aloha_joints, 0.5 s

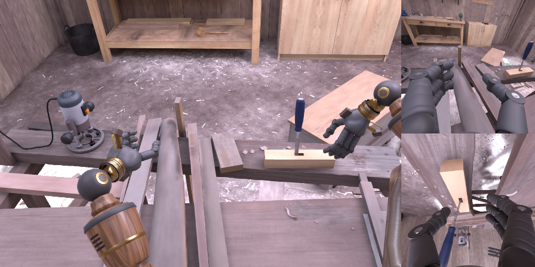R joints 24 66 79 91 -91 -144, 558 -549 925, 35 43 -83, -76 65 1, 69, tips 0 -44 145, 23 43 146, 0 43 147, -23 43 147. L joints 57 -7 65 50 -69 45, 816 -17 1064, 54 -80 -27, -83 -56 3, 55, tips 0 37 145, 23 -36 147, 0 -36 147, -23 -36 147. Torso joints 630. Camera 99 237 1711, 64 -40 -65, -58 -81 -8
[0.991, -0.125, 1.132, 0.880, -1.207, 0.789, 0.44, 0.000, 0.037, 0.145, 0.023, -0.036, 0.147, 0.000, -0.036, 0.147, -0.023, -0.036, 0.147, 0.418, 1.148, 1.382, 1.594, -1.587, -2.522, 0.55, 0.000, -0.044, 0.145, 0.023, 0.043, 0.146, 0.000, 0.043, 0.147, -0.023, 0.043, 0.147, 0.630]

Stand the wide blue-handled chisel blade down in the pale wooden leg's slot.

[0.990, -0.126, 1.136, 0.878, -1.208, 0.791, 0.44, 0.000, 0.038, 0.145, 0.023, -0.036, 0.147, 0.000, -0.036, 0.147, -0.023, -0.036, 0.146, 0.418, 1.147, 1.380, 1.595, -1.588, -2.524, 0.55, 0.000, -0.045, 0.145, 0.023, 0.043, 0.146, 0.000, 0.043, 0.147, -0.023, 0.043, 0.147, 0.630]
